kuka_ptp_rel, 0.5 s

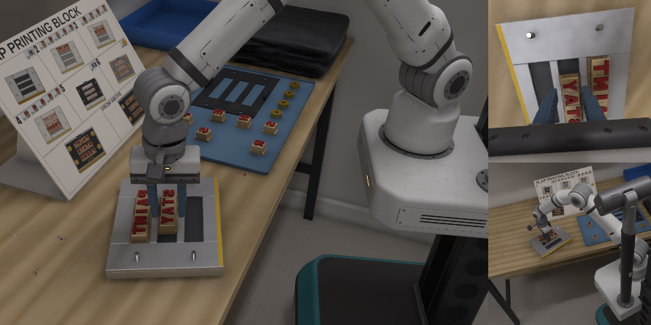R joints -33 39 90 0 50 115, 554 327 60, 0 0 -100, 99 15 0, 35. Torso joints 434. Camera 397 988 655, 4 -81 -59, -100 -8 5

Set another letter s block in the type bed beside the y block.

PTP_REL {A1 11.38, A2 -7.83, A3 13.82, A4 -0.16, A5 -5.77, A6 -0.14}
GRIP(38.0)
